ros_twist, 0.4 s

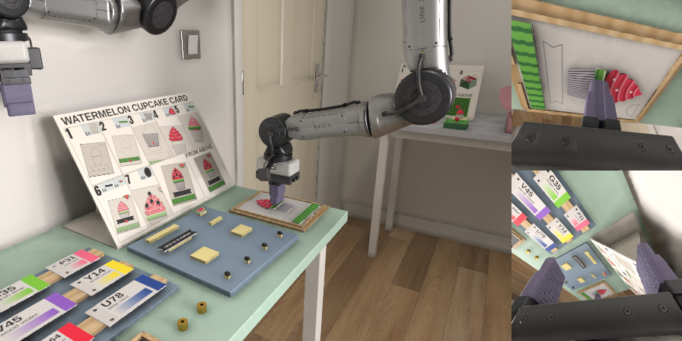R 659 -70 307, 0 0 -100, 0 -100 0, 94. L 150 17 34, 0 0 -100, 40 -92 0, 0. Base. Camera 706 719 417, -54 -77 -33, -82 57 0

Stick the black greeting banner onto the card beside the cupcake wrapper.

right_twist: {linear: {x: 0.000, y: 0.000, z: 0.000}, angular: {x: 0.00, y: 0.00, z: 0.00}}
right_gripper: {position: 0.094}
left_twist: {linear: {x: 0.170, y: 0.019, z: 0.066}, angular: {x: 0.00, y: 0.00, z: -0.02}}
left_gripper: {position: 0.038}
cmd_vel: {linear: {x: 0.000, y: 0.000}, angular: {z: 0.000}}
